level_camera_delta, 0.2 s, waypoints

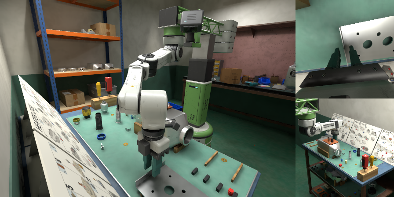R 21 356 372, 0 100 0, 68 0 -74, 30. Base. Camera 407, 1 30 95, 100 -2 0

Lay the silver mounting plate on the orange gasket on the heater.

R500513500500500500500 B500500500
